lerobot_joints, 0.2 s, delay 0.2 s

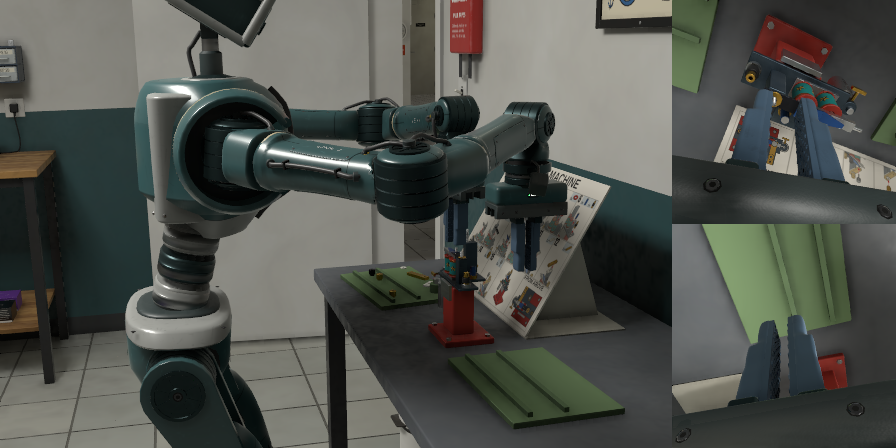R joints 85 55 -78 100 -92 99 -47, 469 -285 1040, 0 -2 -100, -100 -2 1, 8. L joints 86 -2 -80 80 -95 99 93, 425 -90 1038, 0 0 -100, -21 98 0, 18. Torso joints 444. Base. Camera -25 -1442 1379, 17 96 -22, 98 -18 -3
{"right_j1.pos": 84.7, "right_j2.pos": 55.4, "right_j3.pos": -77.7, "right_j4.pos": 99.7, "right_j5.pos": -92.1, "right_j6.pos": 99.1, "right_j7.pos": -47.4, "right_grip.pos": 7, "left_j1.pos": 86.2, "left_j2.pos": -1.6, "left_j3.pos": -80.4, "left_j4.pos": 80.1, "left_j5.pos": -95.4, "left_j6.pos": 99.0, "left_j7.pos": 93.4, "left_grip.pos": 17, "t1.pos": 443.8, "forward.pos": 0.0, "left.pos": 0.0, "turn_left.pos": 0.0}

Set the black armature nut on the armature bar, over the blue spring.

{"right_j1.pos": 84.7, "right_j2.pos": 55.4, "right_j3.pos": -77.7, "right_j4.pos": 99.7, "right_j5.pos": -92.1, "right_j6.pos": 99.2, "right_j7.pos": -47.4, "right_grip.pos": 8, "left_j1.pos": 85.3, "left_j2.pos": 16.9, "left_j3.pos": -78.4, "left_j4.pos": 100.2, "left_j5.pos": -92.8, "left_j6.pos": 100.9, "left_j7.pos": 89.2, "left_grip.pos": 17, "t1.pos": 443.7, "forward.pos": 0.0, "left.pos": 0.0, "turn_left.pos": 0.0}
